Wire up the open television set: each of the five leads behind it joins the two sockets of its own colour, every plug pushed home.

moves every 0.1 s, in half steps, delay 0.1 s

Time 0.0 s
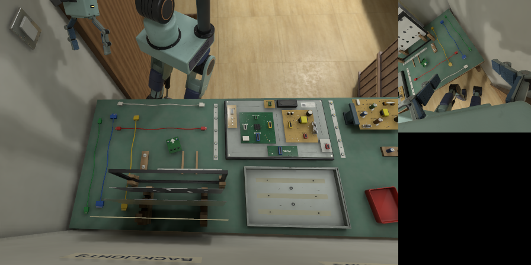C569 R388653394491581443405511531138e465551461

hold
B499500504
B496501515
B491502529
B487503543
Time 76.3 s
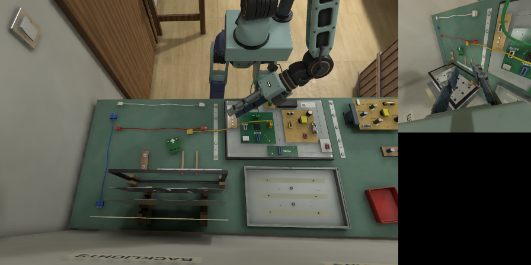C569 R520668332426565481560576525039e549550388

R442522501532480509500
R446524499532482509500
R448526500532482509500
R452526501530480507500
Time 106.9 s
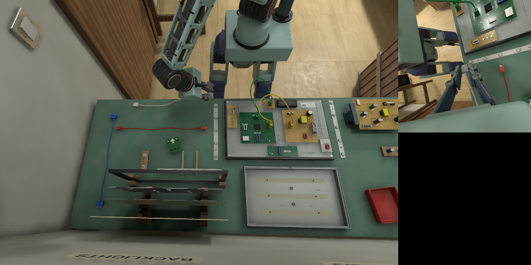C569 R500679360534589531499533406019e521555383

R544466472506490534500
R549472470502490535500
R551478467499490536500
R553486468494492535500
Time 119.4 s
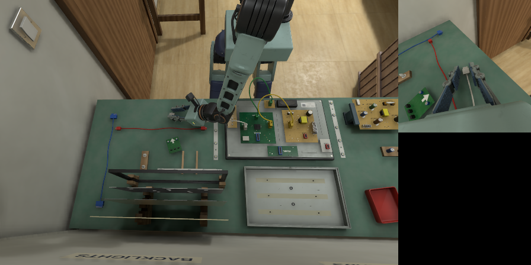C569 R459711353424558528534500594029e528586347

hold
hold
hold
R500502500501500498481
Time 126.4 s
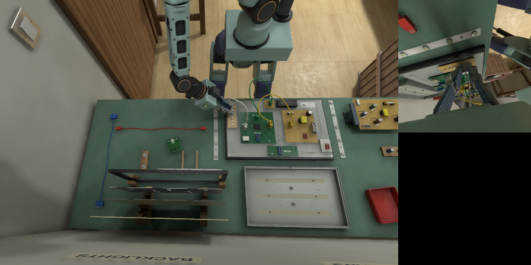C569 R519704354562578500502499600019e488570391

R504522498
hold
hold
R501510498
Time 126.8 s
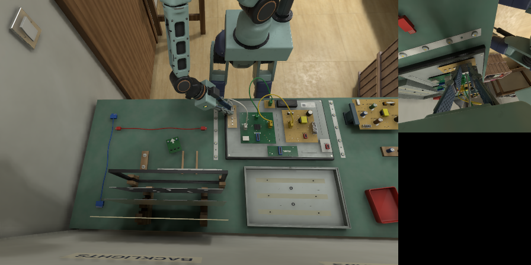C569 R519704354563578500502499600019e487571391

R498500499
R498496499
hold
hold
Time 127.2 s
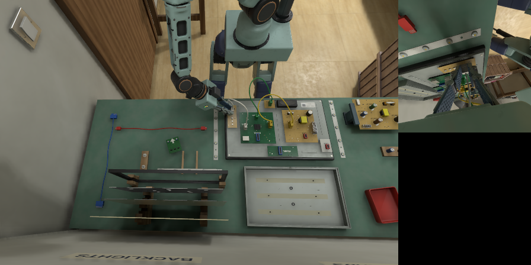C569 R519704354561579500502498600019e489569391

R497496500500500500513
hold
hold
R500500500
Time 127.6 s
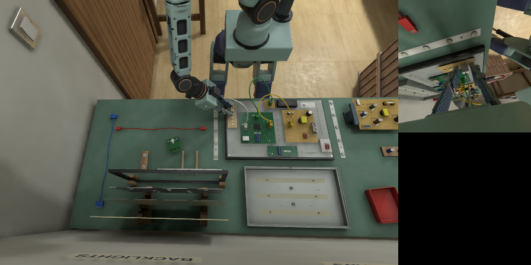C569 R519703354561579500502498600032e489569391

R496492499
R487478500
R474462499
R464448499501500498500
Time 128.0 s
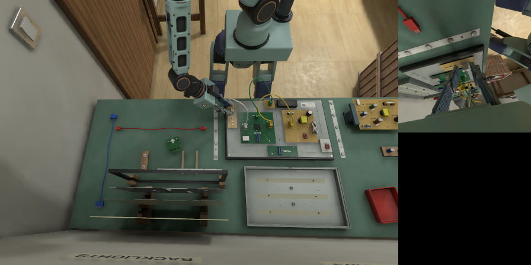C569 R516698354561580500502499600032e491566394

R453436500504504498500
R443428499510510498500
R440424499516516500500
R439422498520520498500
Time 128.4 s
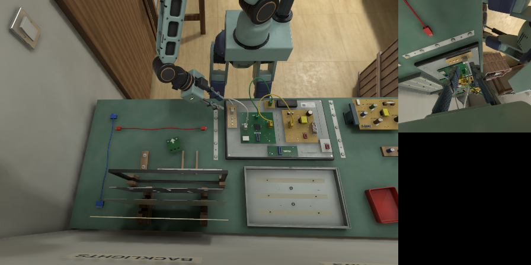C569 R505683354561579501509492599032e497560398

R439422498523524498500
R440426497523524498500
R449436496520520498500
R464456496516514500500
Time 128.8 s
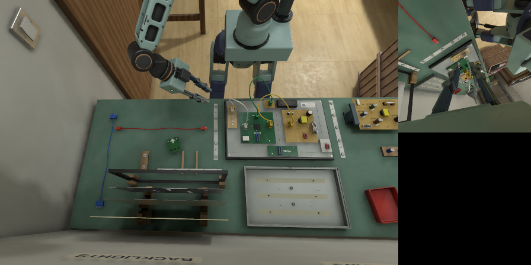C569 R492667354561579502526477594032e500558400

R477472499511510499500
R489486501
R494494500
hold
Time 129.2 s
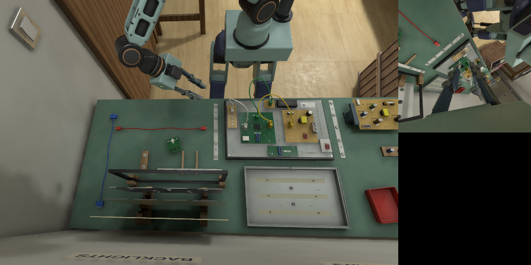C569 R489663354562579503530473591032e500558399

hold
hold
R498472499500500506497
R498442499499498510500
R502434501
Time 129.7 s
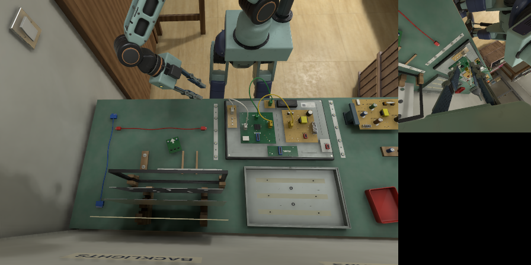C569 R488659353560580504530473591029e504555401

R500444500
R498468499500500494500
R500488500501502490500
hold
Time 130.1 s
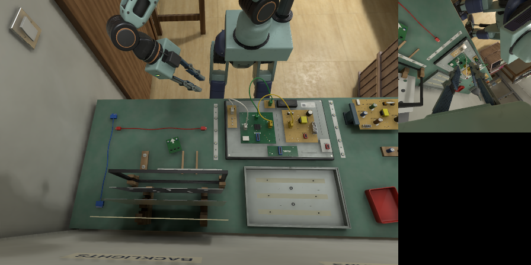C569 R489649353560580503530474592029e506554402

R500500500501500496500
hold
hold
hold
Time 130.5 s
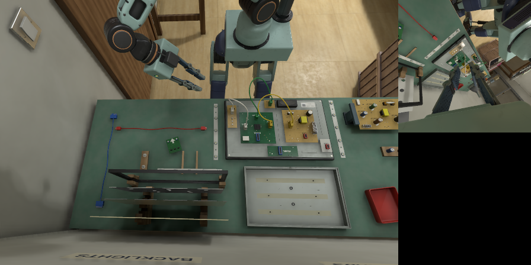C569 R489649354562578504530472591029e505554402

B500502500
B500507501
B500514502
B500522503
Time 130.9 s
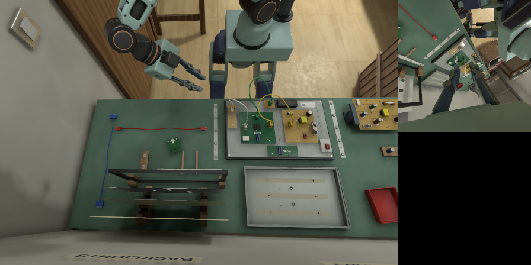C569 R491649353562578504529472592029e508554402

B501528503
B501531503
B501532503
B500532504
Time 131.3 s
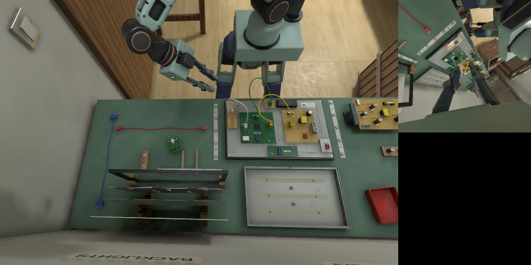C569 R504649352562578504528472592029e521554400

B500529504
B500525503
B501519502
B501511501
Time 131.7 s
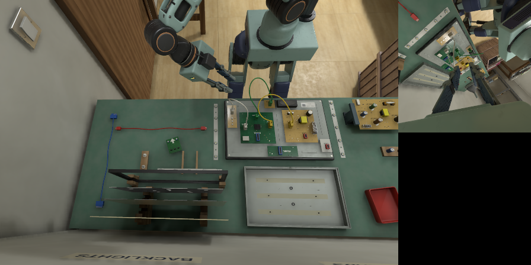C569 R517649351562579505528472592029e533554400

B500504500
hold
hold
hold
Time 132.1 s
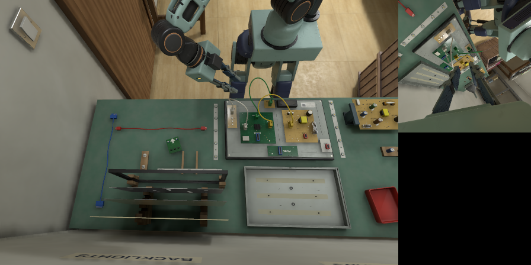C569 R518649351562578505528472592029e534554400

hold
R500498500502502501500
R498494499506508502500
R494488498512516505500
